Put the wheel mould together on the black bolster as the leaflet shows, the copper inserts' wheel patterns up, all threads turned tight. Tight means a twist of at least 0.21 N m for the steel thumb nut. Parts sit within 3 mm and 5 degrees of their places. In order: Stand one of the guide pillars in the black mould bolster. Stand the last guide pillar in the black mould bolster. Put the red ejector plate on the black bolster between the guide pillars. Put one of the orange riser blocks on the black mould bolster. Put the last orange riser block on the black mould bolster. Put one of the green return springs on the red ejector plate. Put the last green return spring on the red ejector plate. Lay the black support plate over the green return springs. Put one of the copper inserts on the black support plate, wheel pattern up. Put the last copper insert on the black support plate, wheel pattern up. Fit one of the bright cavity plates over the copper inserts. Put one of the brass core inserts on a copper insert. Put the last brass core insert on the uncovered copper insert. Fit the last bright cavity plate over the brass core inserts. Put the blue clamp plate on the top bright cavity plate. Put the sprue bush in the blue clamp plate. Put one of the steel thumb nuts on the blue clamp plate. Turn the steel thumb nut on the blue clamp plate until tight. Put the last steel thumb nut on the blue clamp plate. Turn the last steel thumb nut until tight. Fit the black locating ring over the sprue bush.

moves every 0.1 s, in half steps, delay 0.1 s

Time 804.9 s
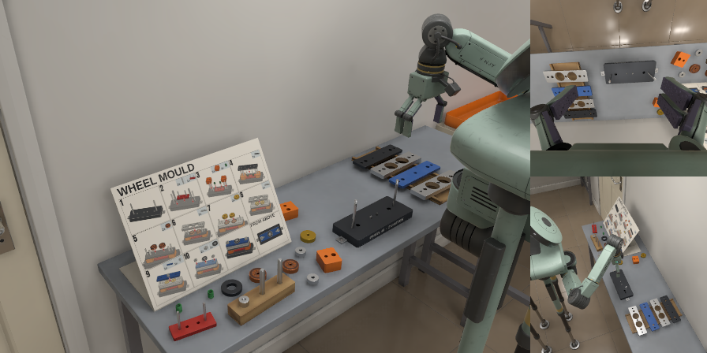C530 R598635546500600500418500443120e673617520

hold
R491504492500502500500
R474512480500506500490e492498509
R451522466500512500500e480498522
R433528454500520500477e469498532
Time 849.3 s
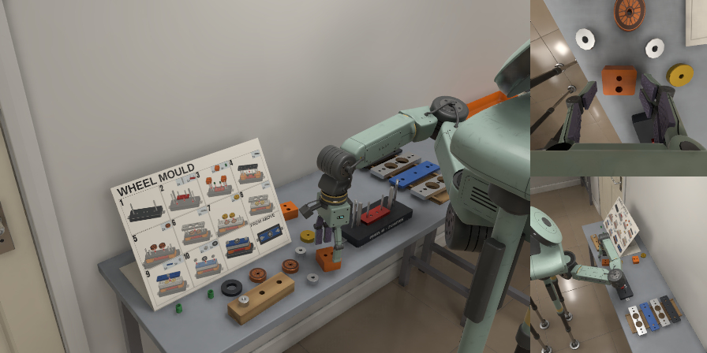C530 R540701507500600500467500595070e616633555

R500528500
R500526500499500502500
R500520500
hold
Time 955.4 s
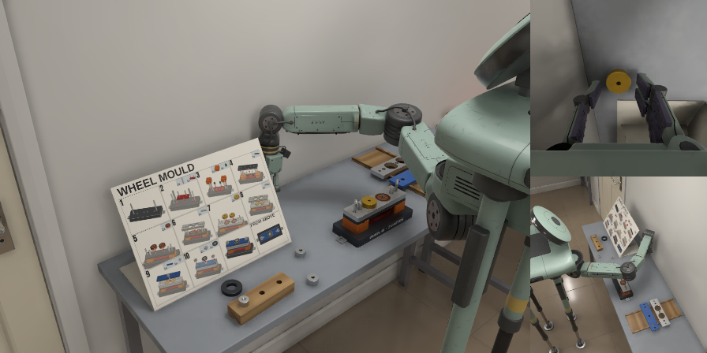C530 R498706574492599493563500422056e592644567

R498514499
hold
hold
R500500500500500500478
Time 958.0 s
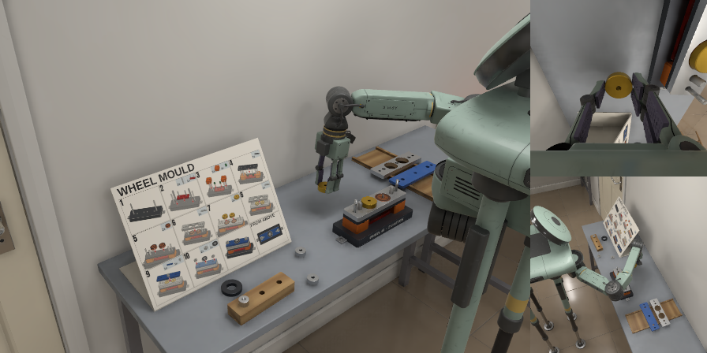C530 R548686564491599494563501422042e643633556

R611470480
R612474478e592510437
R612480478
R599492481
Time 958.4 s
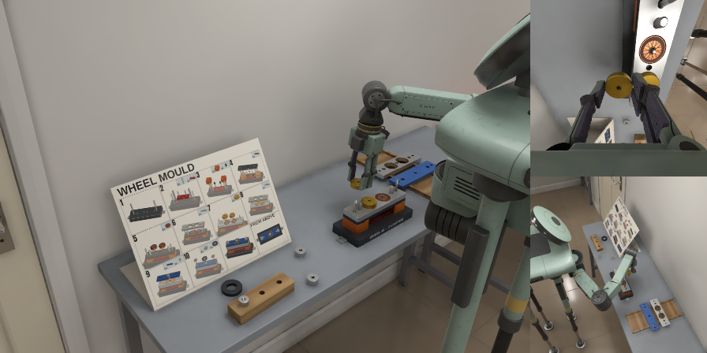C530 R571681559491599494562501422042e663634542

R583504483
R552518490
R526528496
R509522499
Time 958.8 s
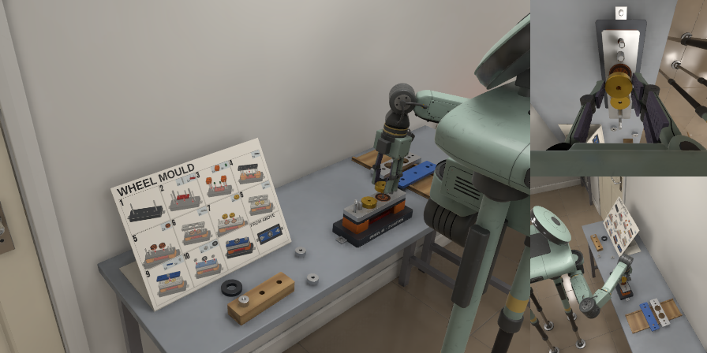C530 R583684557491599494562500422042e673638533

hold
hold
R500500500
R500504500
R500508500
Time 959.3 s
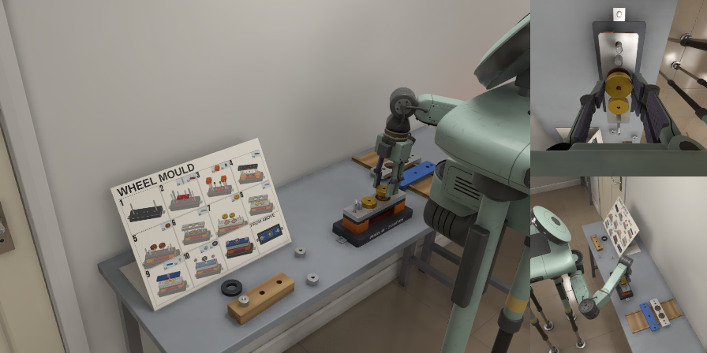C530 R584685557492599494562500422042e674639533

R501508498
R501508498
R500508500
R500510500
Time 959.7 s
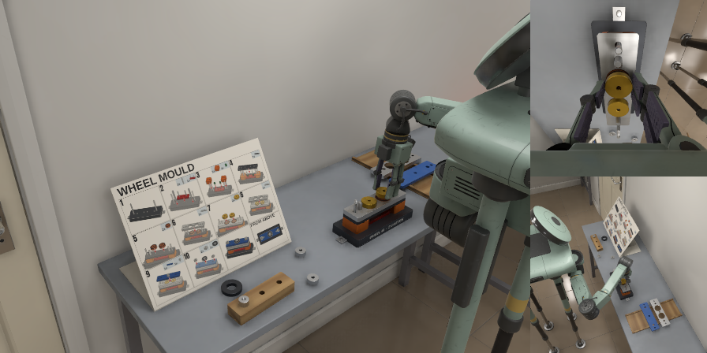C530 R584687557491599494562500422042e674640533

R500510500
R500508500
hold
hold
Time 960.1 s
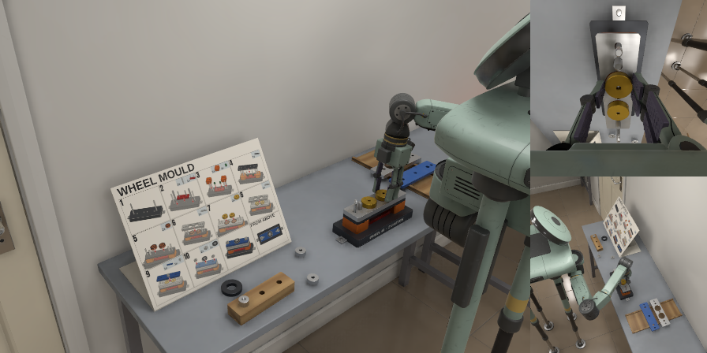C530 R584689557491599494562500422042e674641533

R500502500500500500510
hold
hold
hold
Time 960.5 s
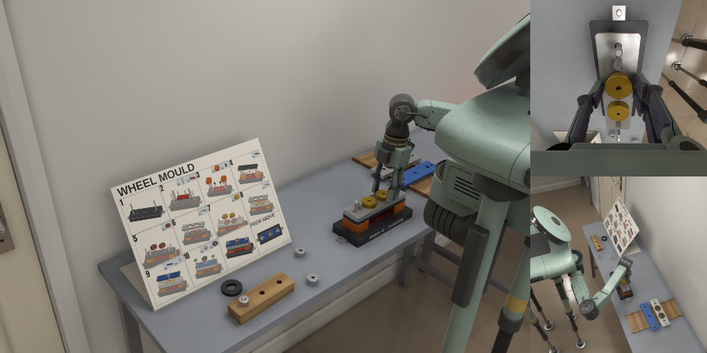C530 R584689557491599494562500422053e674641533

hold
hold
R500478500
R501454503
R503430512501500498500e490472504
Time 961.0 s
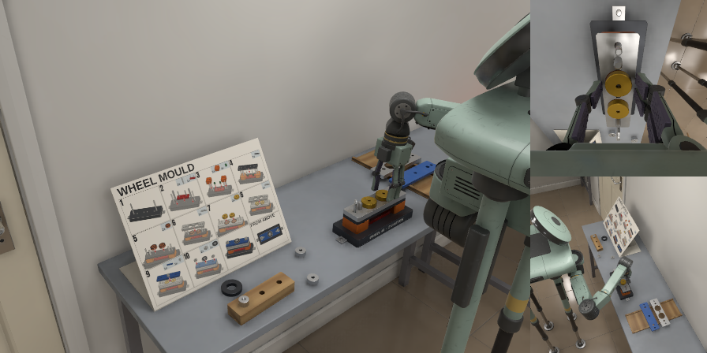C530 R584685557491599494562500422052e674638533

R510424528501500498503
R522452560501500498500
R534490588501500498506
R538516605502500496500e492482503
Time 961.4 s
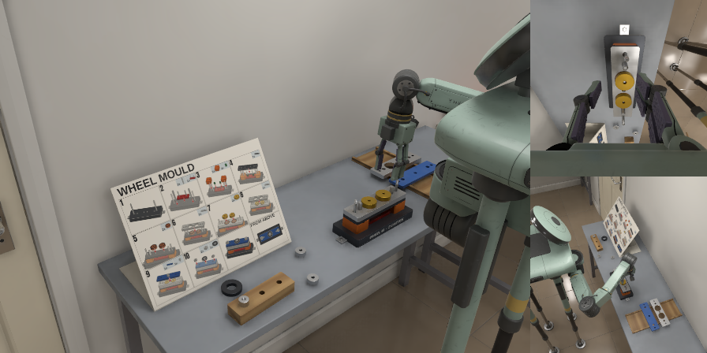C530 R588675568492600494562500422058e672635534

R539526608504500495505e489480506
R540528606
R540532606503500497506
R541534607504500495500
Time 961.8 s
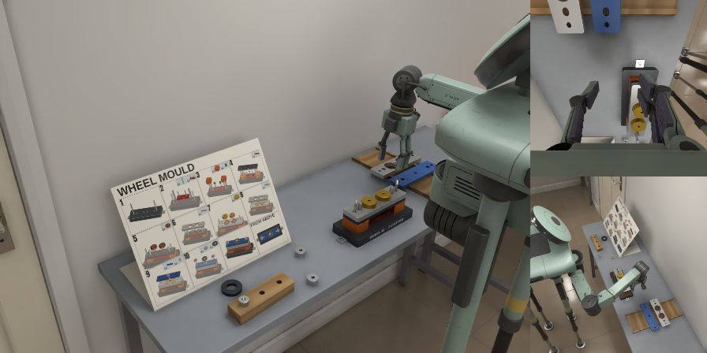C530 R595679587494600495562500422064e670633536

R540534604506500496500
R540534606506500496500
R540536606504500495500
R539540603504500495500
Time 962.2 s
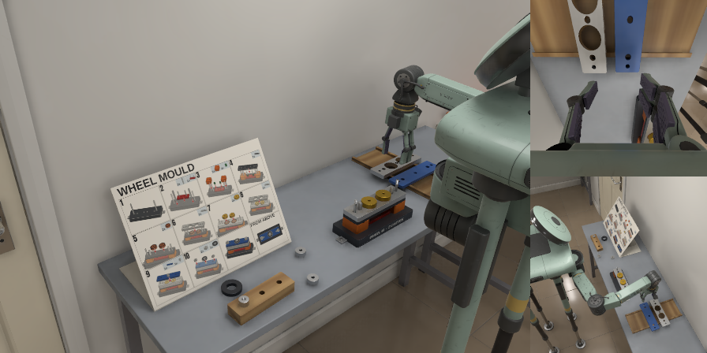C530 R604687611497600497562499422068e663638544

R538544599506500496500
R533546586506500496500
R526546567
R518544545503500497500
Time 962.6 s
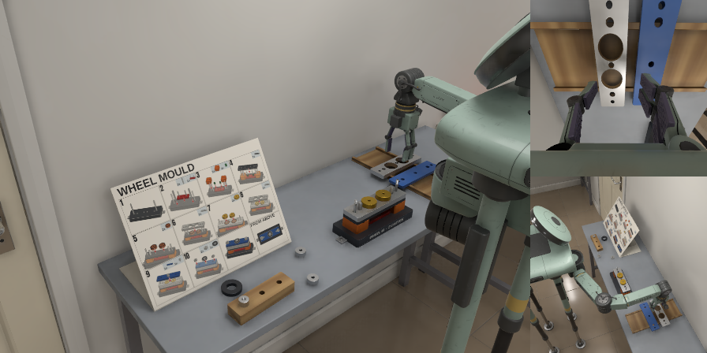C530 R610695628499600499562500422068e656642551

R511540526503500497500
R504524510
R501510503
hold
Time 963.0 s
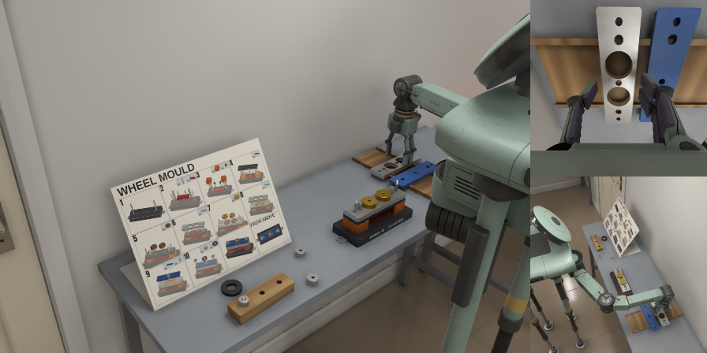C530 R612701632500600500562500422068e654645552

hold
R500512500
R499524502
R499530502
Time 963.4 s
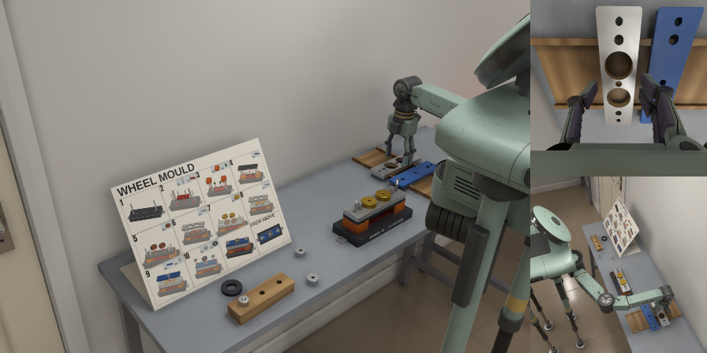C530 R612703632500600500562500422068e654646552

R500524500
R501514498
hold
hold
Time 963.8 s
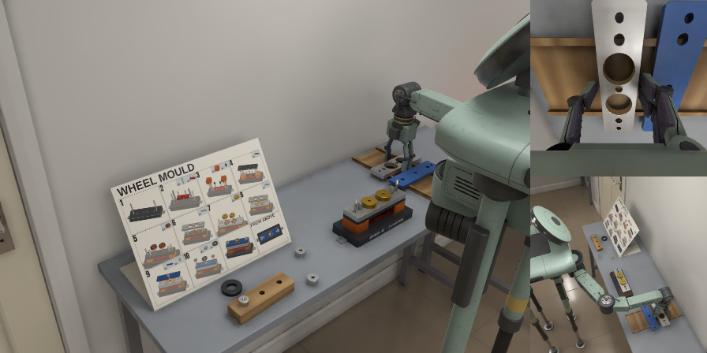C530 R612707632500600500562500422068e655647552

R498500499500500500480
hold
R500500500
hold
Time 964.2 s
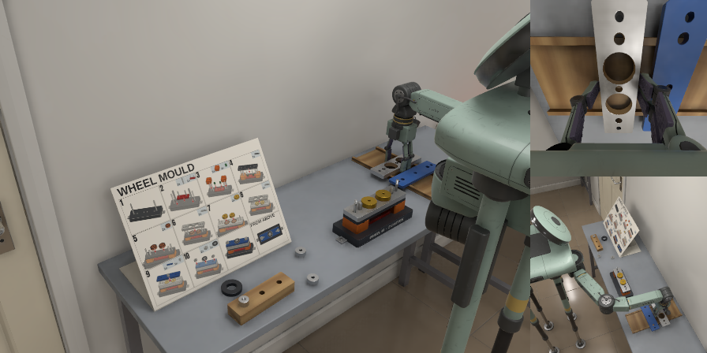C530 R612707632500600500562500422058e655647552

hold
hold
hold
hold
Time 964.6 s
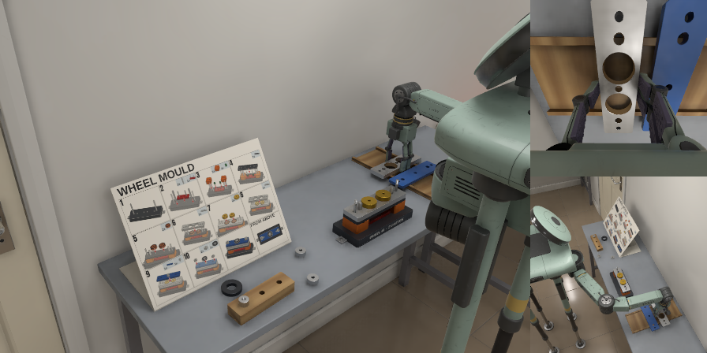C530 R612707632500600500562500422058e655647552

R500490500
R499478497
R495466491
R491458481
R484446461
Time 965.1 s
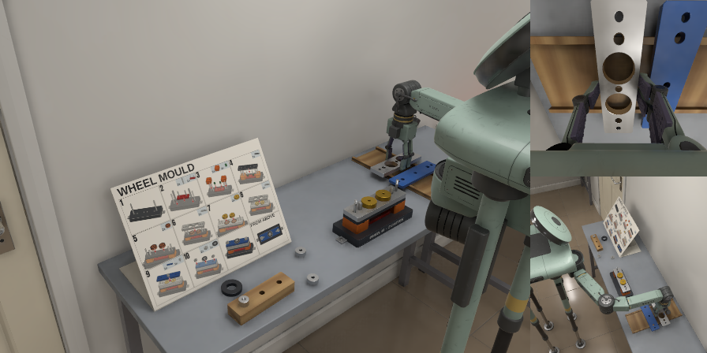C530 R611703630500600500562500422058e656645551

R476442440
R465440418e532476470
R458444404e533478468
R456450399e532474466
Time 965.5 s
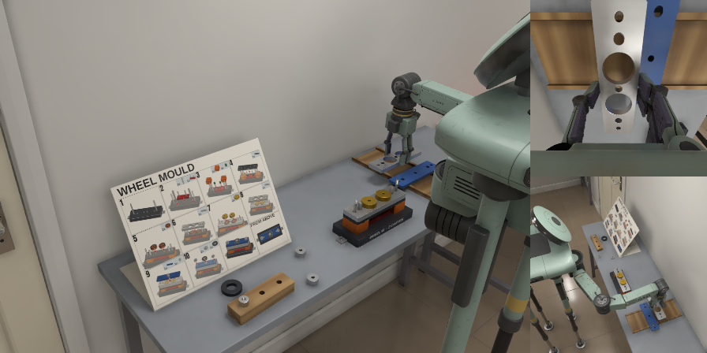C530 R605693617501600501562500422058e662640545

R457452397
R456452394
R457454397
R456454394
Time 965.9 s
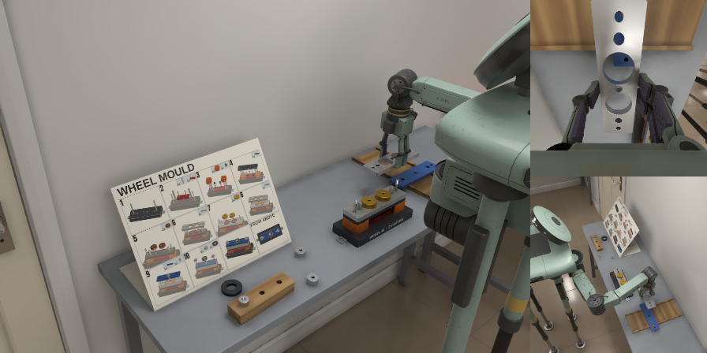C530 R596684596501600501562500422058e667633539

R457454397
R456454394
R456456394
R455460396e494474493
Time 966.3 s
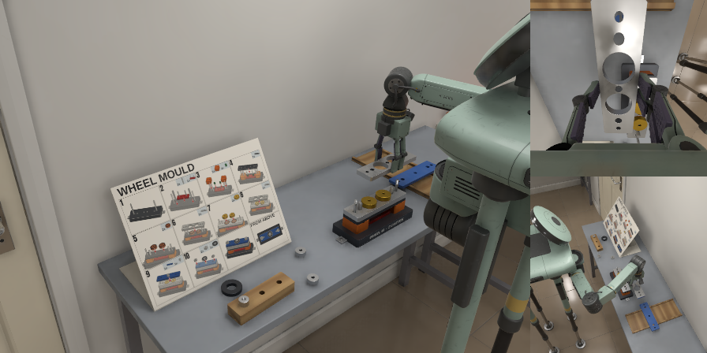C530 R587676574501600501562500422058e668626535

R456468399e490476498
R462492412497498501500e490484502
R469512430e491490505
R482528462
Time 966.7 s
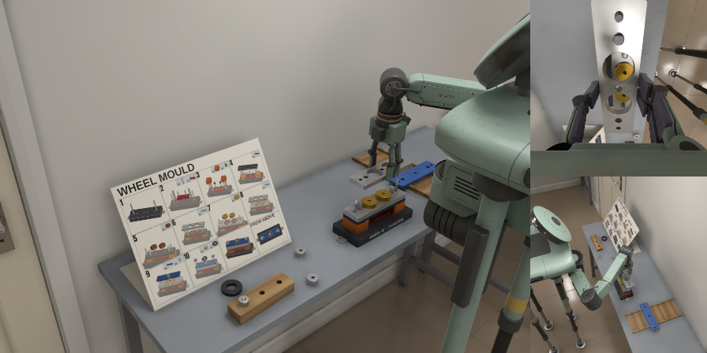C530 R579673555501600501563500422058e666623535

R493532486
R500520500
hold
R500494500
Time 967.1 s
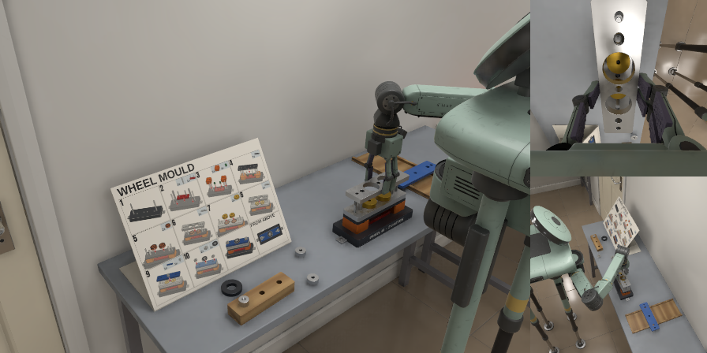C530 R577679552500600500563500422058e666624536

hold
R500496500
R500500500
R502504501
R502506501
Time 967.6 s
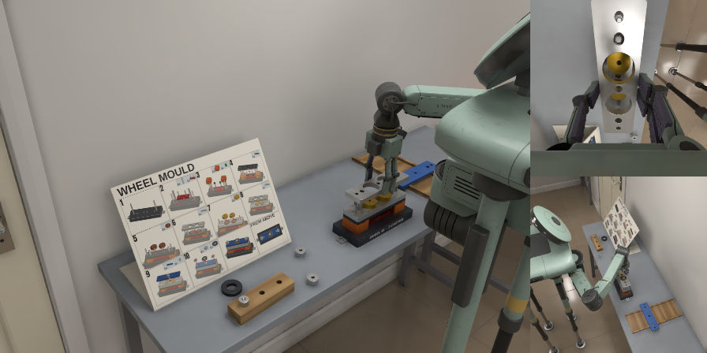C530 R577679552500600500563500422058e666625536

R500504500
R500504500
R500506500
R501506498
